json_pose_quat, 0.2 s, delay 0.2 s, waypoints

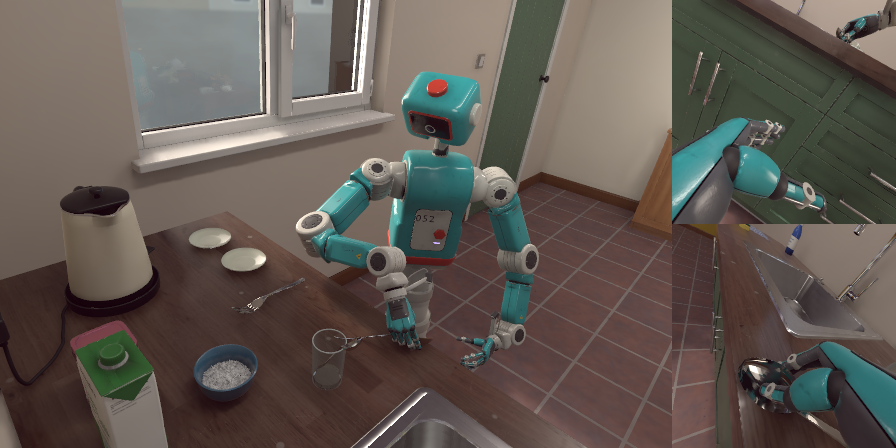R 430 -82 922, 5 39 -92, 100 -5 3, 7, tips 12 20 83, 16 38 84, 4 34 83, -7 26 43, -14 26 40. L 216 100 715, -7 -99 -10, -100 7 2, 63, tips 10 8 81, 14 -69 82, 3 -70 83, -8 -70 80, -19 -69 68. Camera 1059 -255 1497, -89 1 -46, -2 100 6
{"right": {"position": [0.430, -0.082, 0.922], "rotation": [0.126, -0.708, -0.677, -0.157], "gripper": 0.007, "thumb": [0.012, 0.020, 0.083], "index": [0.016, 0.038, 0.084], "middle": [0.004, 0.034, 0.083], "ring": [-0.007, 0.026, 0.043], "little": [-0.014, 0.026, 0.040]}, "left": {"position": [0.216, 0.100, 0.715], "rotation": [0.494, 0.511, -0.538, 0.453], "gripper": 0.063, "thumb": [0.010, 0.008, 0.081], "index": [0.014, -0.069, 0.082], "middle": [0.003, -0.070, 0.083], "ring": [-0.008, -0.070, 0.080], "little": [-0.019, -0.069, 0.068]}}

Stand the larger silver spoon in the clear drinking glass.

{"right": {"position": [0.429, -0.082, 0.920], "rotation": [0.128, -0.710, -0.673, -0.161], "gripper": 0.000, "thumb": [0.013, 0.043, 0.072], "index": [0.013, 0.024, 0.078], "middle": [0.003, 0.025, 0.078], "ring": [-0.007, 0.026, 0.041], "little": [-0.013, 0.026, 0.038]}, "left": {"position": [0.216, 0.099, 0.714]}}
